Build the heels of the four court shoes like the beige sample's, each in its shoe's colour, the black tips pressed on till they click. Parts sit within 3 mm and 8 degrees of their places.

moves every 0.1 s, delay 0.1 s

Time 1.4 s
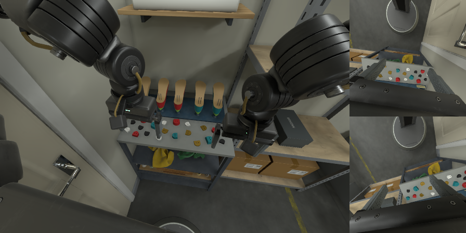C546 R544593303500600500403500524110e603506293 L473583313500600500403500524110e414498326

hold
R496502499497502504500
R489504498492505510500
R482507499486510518500
R479507501480515525500
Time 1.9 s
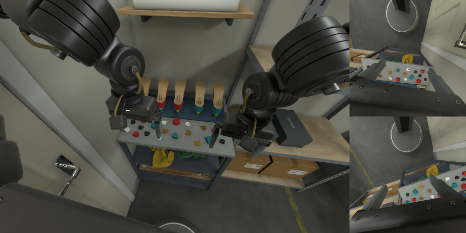C546 R540594303487599491405490531110e609512294 L473583314500600500403500524110e414498326

R482508505476519529500
R488507508474521530500
R497507511474521529500
R504509512474521528500
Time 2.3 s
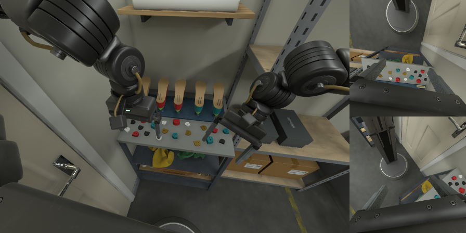C546 R535597305446578470426472561110e625536290 L473583313500600500403500524110e414498326

R510512513475522526500
R515516514475522525500
R520520513475521524500
R523524512475520524500
